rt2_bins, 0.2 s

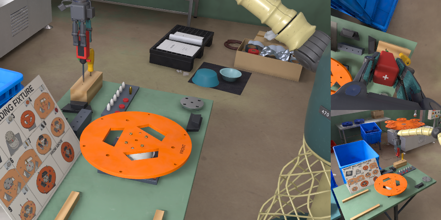R 814 -705 268, -2 2 -100, -65 -76 -1, 42. Base. Camera 1308 813 911, -44 -74 -51, -88 46 9

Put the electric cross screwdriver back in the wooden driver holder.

0 127 128 124 126 127 129 183 128 128 128
